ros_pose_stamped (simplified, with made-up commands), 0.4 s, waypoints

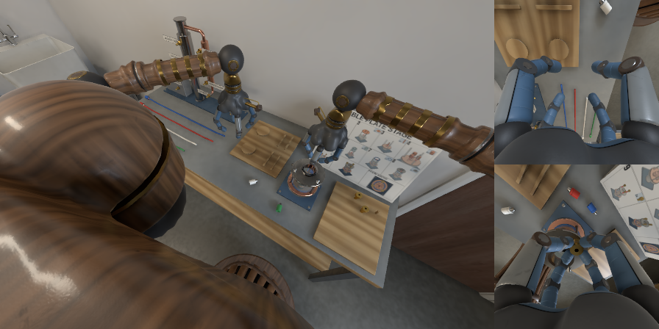R 616 94 1023, -1 0 -100, 5 -100 0, 23, tips 0 -21 177, 22 0 178, 0 21 177, -21 -1 178. L 534 449 1048, 0 0 -100, -64 -76 0, 84, tips 0 52 179, 52 0 179, 0 -52 179, -52 0 179. Camera 95 48 1609, 45 35 -82, 61 -79 0
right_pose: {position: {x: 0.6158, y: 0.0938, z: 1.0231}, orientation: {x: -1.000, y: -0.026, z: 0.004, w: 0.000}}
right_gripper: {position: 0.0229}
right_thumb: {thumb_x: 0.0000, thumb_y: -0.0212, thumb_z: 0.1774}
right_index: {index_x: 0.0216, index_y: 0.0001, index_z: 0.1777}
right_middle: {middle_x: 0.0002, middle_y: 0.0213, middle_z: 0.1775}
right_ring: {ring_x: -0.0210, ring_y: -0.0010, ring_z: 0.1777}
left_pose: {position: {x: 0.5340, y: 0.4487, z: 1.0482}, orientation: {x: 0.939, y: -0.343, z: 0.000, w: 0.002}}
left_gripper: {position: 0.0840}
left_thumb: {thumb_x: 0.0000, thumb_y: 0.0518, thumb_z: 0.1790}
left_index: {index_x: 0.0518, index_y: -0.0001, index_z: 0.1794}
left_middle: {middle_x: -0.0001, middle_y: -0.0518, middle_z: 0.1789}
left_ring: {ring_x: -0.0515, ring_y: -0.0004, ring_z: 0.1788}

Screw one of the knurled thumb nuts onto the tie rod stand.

right_pose: {position: {x: 0.6150, y: 0.0935, z: 1.0264}, orientation: {x: -0.991, y: -0.135, z: 0.004, w: -0.001}}
right_gripper: {position: 0.0266}
right_thumb: {thumb_x: 0.0000, thumb_y: -0.0236, thumb_z: 0.1776}
right_index: {index_x: 0.0241, index_y: 0.0001, index_z: 0.1779}
right_middle: {middle_x: 0.0002, middle_y: 0.0236, middle_z: 0.1775}
right_ring: {ring_x: -0.0233, ring_y: -0.0010, ring_z: 0.1777}
left_pose: {position: {x: 0.5337, y: 0.4485, z: 1.0484}, orientation: {x: 0.939, y: -0.343, z: 0.000, w: 0.002}}
left_gripper: {position: 0.0843}
left_index: {index_x: 0.0519, index_y: -0.0002, index_z: 0.1794}
left_middle: {middle_x: -0.0001, middle_y: -0.0524, middle_z: 0.1787}
left_ring: {ring_x: -0.0516, ring_y: -0.0004, ring_z: 0.1788}
